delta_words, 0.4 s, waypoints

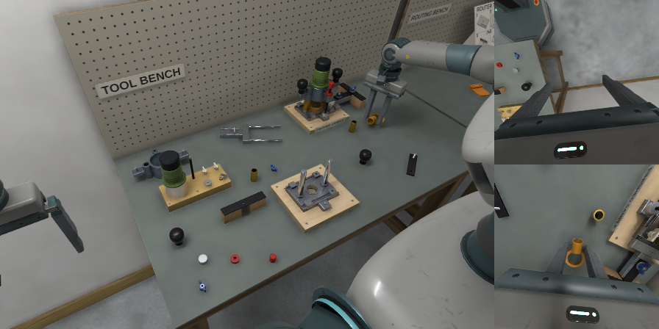R 471 724 957, 0 100 -1, -71 0 71, 41. L -380 541 284, 0 100 0, -87 0 -49, 128. Base. Camera 761, 0 71 70, 100 0 0

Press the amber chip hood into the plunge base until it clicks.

R left 1 down 10 tipaway 0 L up 1 tipaway 0 B500500500
